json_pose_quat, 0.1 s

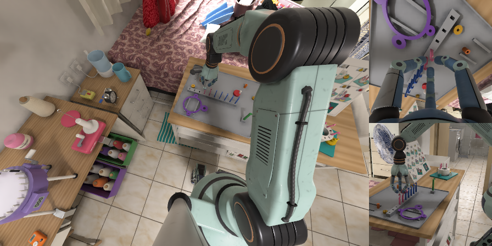R 511 225 115, 0 0 -100, 100 -9 0, 20, tips 0 -18 146, 15 9 147, -15 9 146. Base. Camera 26 225 704, 35 10 -93, 26 -96 0
{"arm": {"position": [0.511, 0.225, 0.115], "rotation": [0.002, -0.737, -0.676, 0.002], "gripper": 0.020, "thumb": [0.000, -0.018, 0.146], "index": [0.015, 0.009, 0.147], "middle": [-0.015, 0.009, 0.146]}, "base": [0.000, 0.000, 0.000]}

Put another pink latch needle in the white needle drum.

{"arm": {"position": [0.513, 0.224, 0.107], "index": [0.016, 0.009, 0.147]}}
